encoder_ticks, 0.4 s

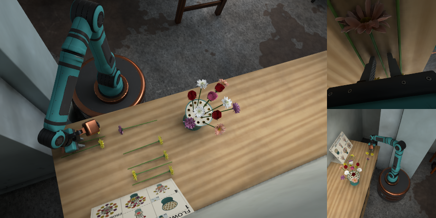R joints 46 0 117 16 75 -131, 462 -325 818, 6 33 -94, -98 18 0, 28. Base. Camera 832 -183 1968, -26 28 -92, 51 85 11
2568,2044,3378,2234,2906,557,28,0,0,2048

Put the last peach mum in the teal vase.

2569,2044,3379,2236,2904,562,6,0,0,2048
